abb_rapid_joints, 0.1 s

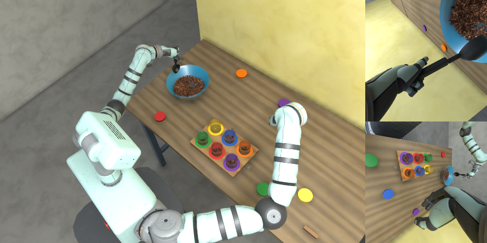R joints 82 54 -41 77 120 -104 -50, 618 -214 328, 61 -20 -77, -23 88 -42, 26, tips 13 20 104, 17 59 105, 4 59 105. L joints 35 41 17 84 71 -65 -80, 650 470 243, 81 46 -37, -48 88 4, 0, tips 55 -80 66, 19 -34 51, 4 -35 46. Torso joints 266. Base. Camera 58 -500 1292, 26 49 -83, 76 -63 -13
T_ROB_R: MoveAbsJ [82.3,53.7,-40.7,76.7,119.8,-104.2,-50.4], vmax, fine, tool0;
T_ROB_R: g_MoveTo 26.4;
T_ROB_R: Set_thumb [12.6,20.0,104.2];
T_ROB_R: Set_index [17.3,58.9,105.2];
T_ROB_R: Set_middle [3.9,59.1,104.8];
T_ROB_L: MoveAbsJ [35.4,40.5,17.2,84.3,70.9,-64.6,-79.7], vmax, fine, tool0;
T_ROB_L: g_MoveTo 0.0;
T_ROB_L: Set_thumb [55.2,-80.5,66.4];
T_ROB_L: Set_index [18.9,-34.0,50.8];
T_ROB_L: Set_middle [4.3,-35.4,46.1];
Set_torso [266.1];
Set_base [0.0,0.0,0.0];

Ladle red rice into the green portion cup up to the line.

T_ROB_R: g_MoveTo 26.0;
T_ROB_R: Set_thumb [12.2,20.1,104.6];
T_ROB_R: Set_middle [3.9,58.9,104.8];
T_ROB_L: MoveAbsJ [35.7,40.7,17.2,83.4,70.6,-64.2,-79.9], vmax, fine, tool0;
T_ROB_L: Set_thumb [54.3,-80.3,67.4];
T_ROB_L: Set_index [19.5,-35.7,47.7];
T_ROB_L: Set_middle [4.4,-39.2,44.1];
Set_base [0.1,0.1,0.0];
